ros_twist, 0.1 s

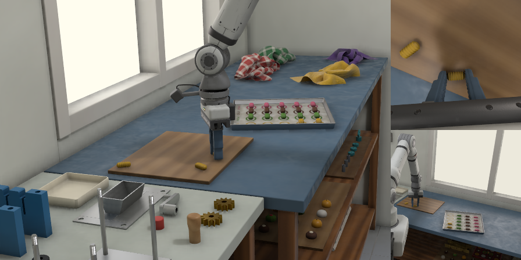R 576 -132 24, 0 0 -100, 17 -98 0, 31. Base. Camera 609 1238 490, 1 -96 -29, -100 0 -5

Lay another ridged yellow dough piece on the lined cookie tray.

twist: {linear: {x: -0.008, y: -0.005, z: 0.104}, angular: {x: 0.00, y: 0.00, z: 0.00}}
gripper: {position: 0.030}
cmd_vel: {linear: {x: 0.000, y: 0.000}, angular: {z: 0.00}}
